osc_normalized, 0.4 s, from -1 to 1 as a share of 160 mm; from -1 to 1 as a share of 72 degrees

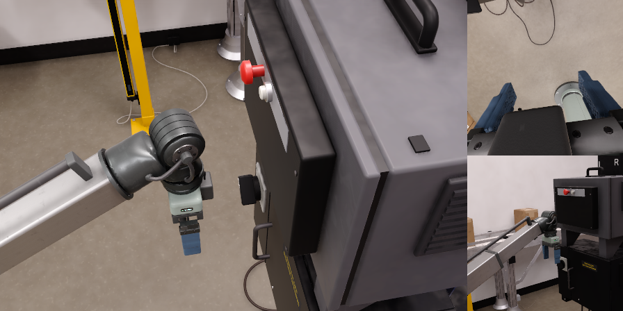R 959 208 1119, 0 0 -100, 0 -100 0, 94. Camera 949 -326 1918, 11 64 -76, 98 -18 -1

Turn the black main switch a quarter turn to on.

[-0.048, 0.066, -0.062, -0.029, -0.066, 0.028, -1.00]
